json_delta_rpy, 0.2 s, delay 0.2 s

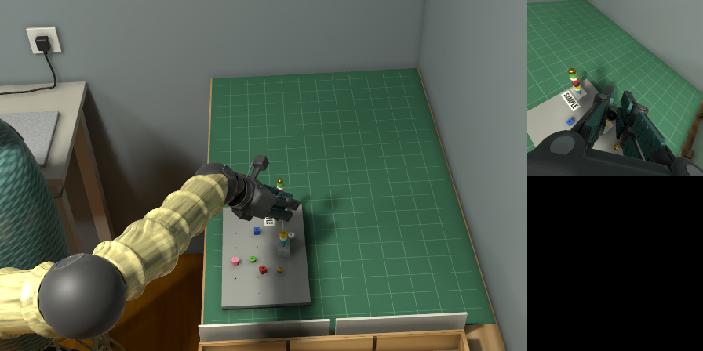R 604 297 152, 41 59 -70, 83 -56 0, 14. Camera 993 -807 1315, -27 69 -67, 94 33 -4

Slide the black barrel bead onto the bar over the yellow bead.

{"arm": {"position": {"x": 0.2, "y": 0.1, "z": -15.5}, "grip": 0.10}}
